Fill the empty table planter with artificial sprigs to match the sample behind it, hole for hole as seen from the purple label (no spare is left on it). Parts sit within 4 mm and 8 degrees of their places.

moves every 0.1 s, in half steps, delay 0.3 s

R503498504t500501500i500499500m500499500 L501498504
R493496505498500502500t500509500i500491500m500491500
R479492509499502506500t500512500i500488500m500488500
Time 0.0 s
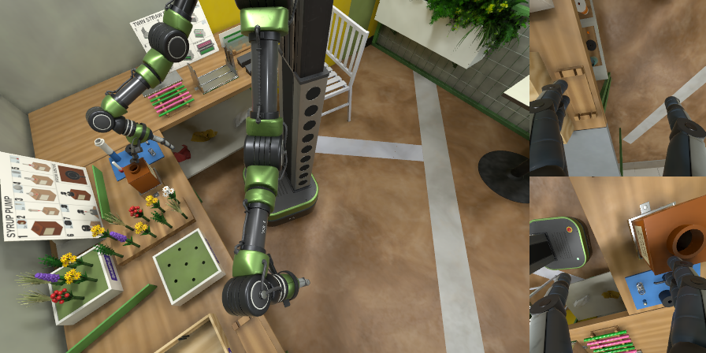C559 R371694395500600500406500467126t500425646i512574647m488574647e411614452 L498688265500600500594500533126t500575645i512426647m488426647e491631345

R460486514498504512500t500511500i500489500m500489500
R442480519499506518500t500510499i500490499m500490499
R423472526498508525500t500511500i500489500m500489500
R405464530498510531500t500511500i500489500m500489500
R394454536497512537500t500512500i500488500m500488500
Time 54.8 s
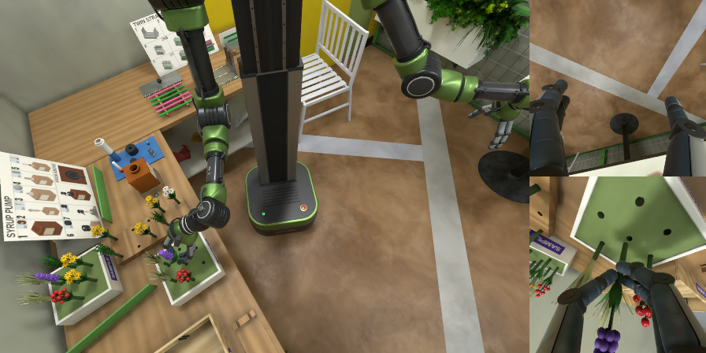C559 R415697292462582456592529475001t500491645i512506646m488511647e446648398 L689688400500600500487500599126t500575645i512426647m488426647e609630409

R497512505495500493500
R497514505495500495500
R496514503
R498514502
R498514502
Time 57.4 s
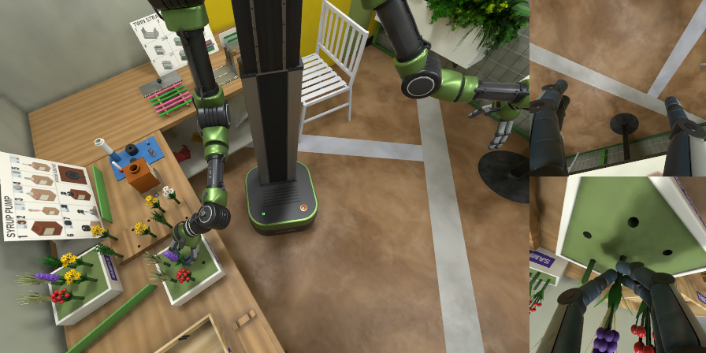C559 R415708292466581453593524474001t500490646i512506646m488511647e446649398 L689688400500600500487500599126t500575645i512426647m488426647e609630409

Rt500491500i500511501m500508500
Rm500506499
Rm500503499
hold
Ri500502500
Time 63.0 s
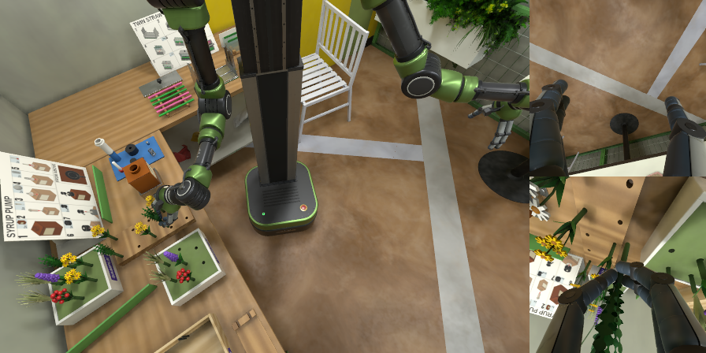C559 R396693322449582475575529441000t500491646i512506646m488511647e445649412 L689688400500600500487500599126t500575645i512426647m488426647e609630409

R532492445500454500500
R526508446500460500500
R520528455500468500500
R511542464498478500500
R505548477
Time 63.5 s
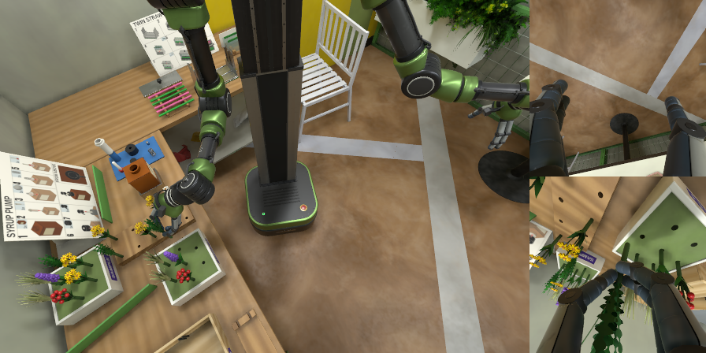C559 R404687311459582460590529467000t500491646i512506646m488511647e445649414 L689688400500600500487500599126t500575645i512426647m488426647e609630409

R501544490
R497530496
hold
R498504502
hold
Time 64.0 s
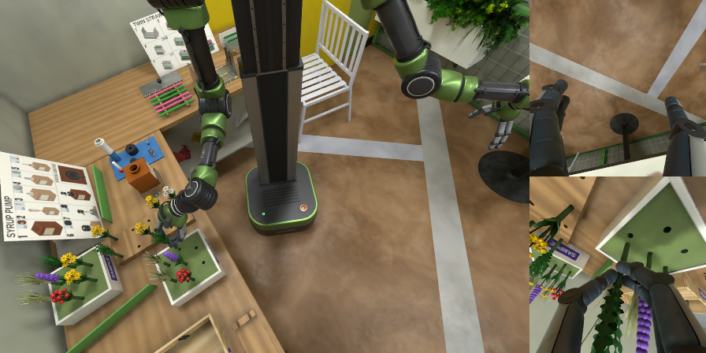C559 R406695305464582455593529478000t500491646i512506646m488511647e445649412 L689688400500600500487500599126t500575645i512426647m488426647e609630409

R498500502
hold
R498502502
R498506502500500498500
R499510504
R497512505
R497512505
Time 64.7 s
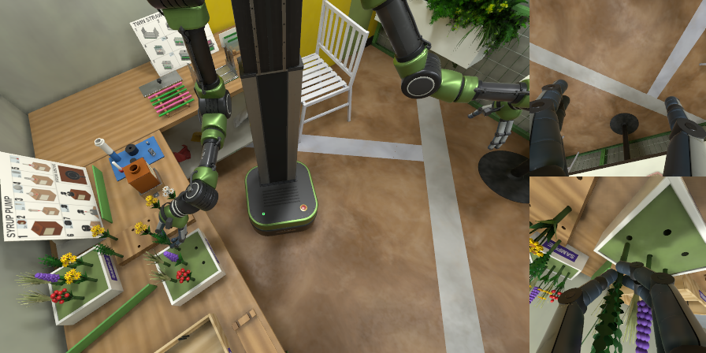C559 R406697304464582455593529478000t500491646i512506646m488511647e445649412 L689688400500600500487500599126t500575645i512426647m488426647e609630409

R496512503
R498512502
R498514500
R498514500
R498514500
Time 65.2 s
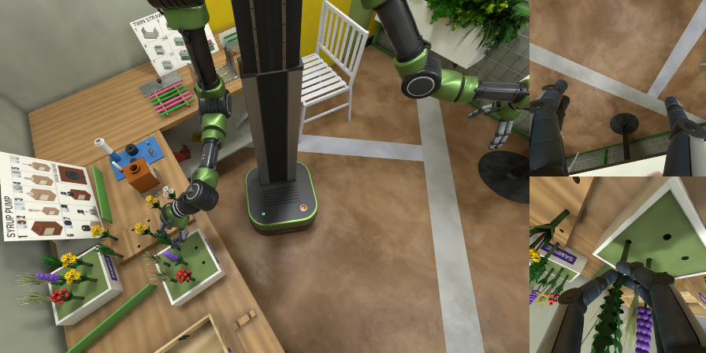C559 R406699305465582455594528478000t500491646i512506646m488511647e445649412 L689688400500600500487500599126t500575645i512426647m488426647e609630409

R496514503
R496514503
R496516503
R498516502
R498514502
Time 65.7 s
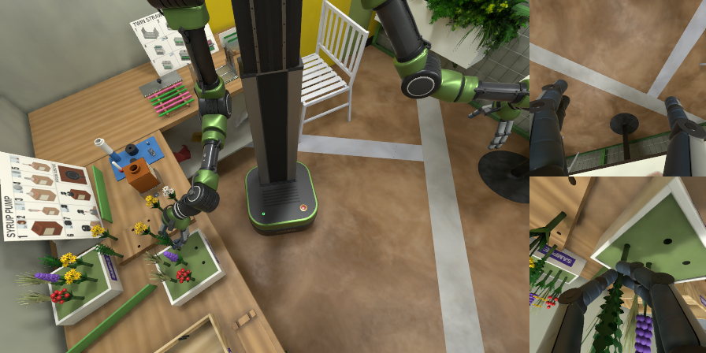C559 R406702305465582455594528478000t500491646i512506646m488511647e445649412 L689688400500600500487500599126t500575645i512426647m488426647e609630409

R498514502
R498514502
R498514502
R498514502
R498514502
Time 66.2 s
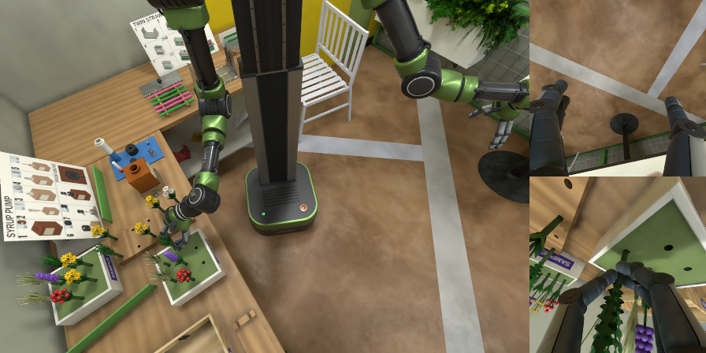C559 R406705305465582455594528478000t500491646i512506646m488511647e445649411 L689688400500600500487500599126t500575645i512426647m488426647e609630409

R498512502
R496508501
hold
hold
R498502502
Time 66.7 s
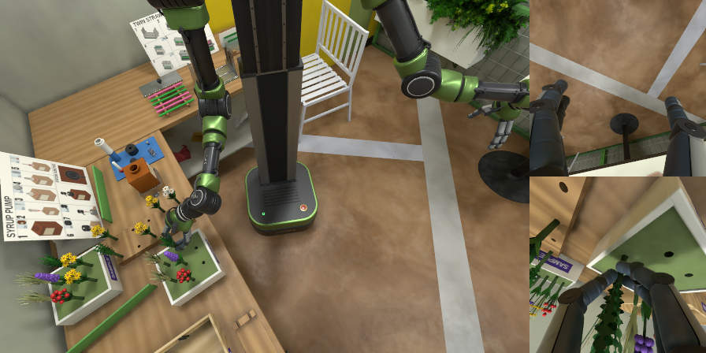C559 R406708305465582455594528478000t500491646i512506646m488511647e445649411 L689688400500600500487500599126t500575645i512426647m488426647e609630409

hold
Rt500502500
Rt500501500m500499500
Rt500499500i500501500m500501500
Rt500498499i500503500m500503500
Rt500497500i500504500m500504500
Rt500496500i500505500m500504500
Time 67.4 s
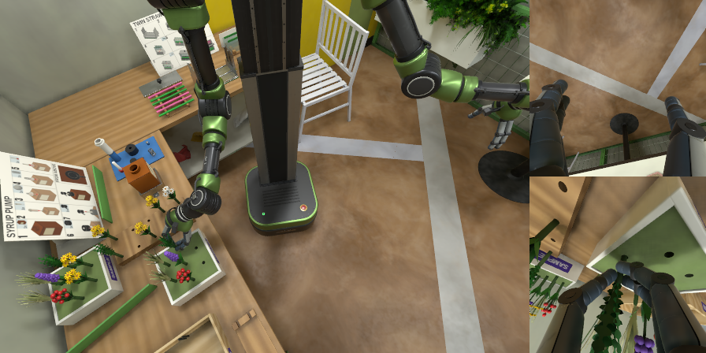C559 R406708305465582455594528478001t500490646i512506646m488511647e445649411 L689688400500600500487500599126t500575645i512426647m488426647e609630409

Rt500491500i500511501m500508500
Rm500505500
hold
Ri500503500
R499498504
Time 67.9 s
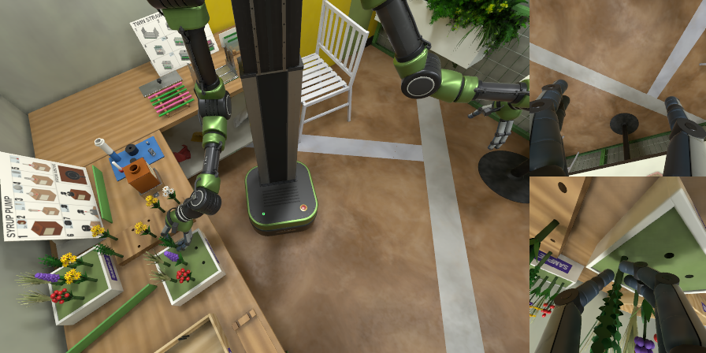C559 R406708305465582455594528478012t500485646i512512646m488517647e445649411 L689688400500600500487500599126t500575645i512426647m488426647e609630409

R508494515m500500499
R519488530
R526478551500504500500
R526470567500510500500
R501478577500524500500
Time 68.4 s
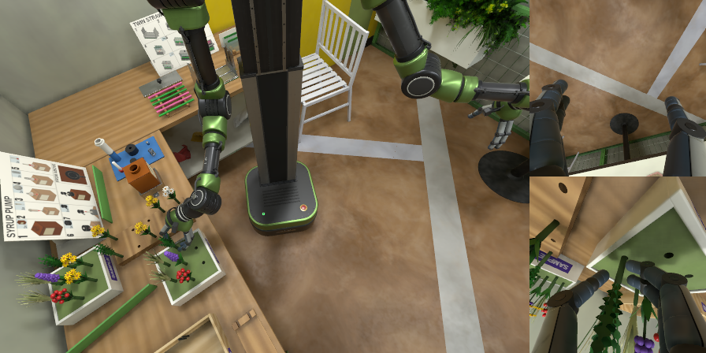C559 R406708305465582455594528478022t500480646i512519647m488520647e445649411 L689688400500600500487500599126t500575645i512426647m488426647e609630409

R470492573502536500500
R438514560502546500500
R415530543502550500500
R400542519502550500500
R391544502500546502500
